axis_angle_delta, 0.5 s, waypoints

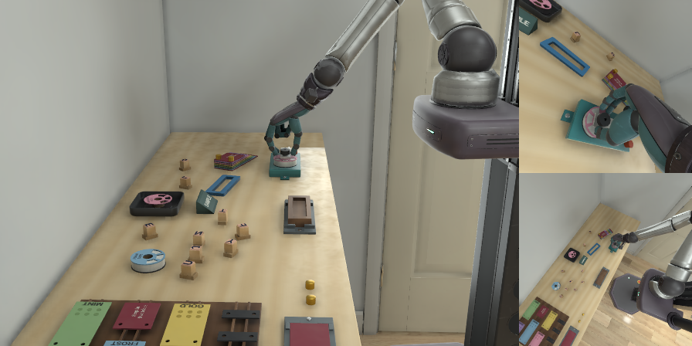R 424 -272 62, -1 0 -100, 95 -31 -1, 32, tips 15 24 125, 24 71 126, 7 70 125, -10 41 66, -22 39 60. Base. Camera 580 1262 516, -5 -95 -32, -100 6 -1

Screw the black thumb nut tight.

position: -0.1 -0.2 0.2; rotation: 0.01 0.00 1.00 73.6; gripper: 3.2; thumb: 0.0 0.0 0.0; index: 0.0 0.0 0.0; middle: 0.0 0.0 0.0; ring: 0.0 0.0 0.0; little: 0.0 0.0 0.0
base: 0.0 0.0 0.0
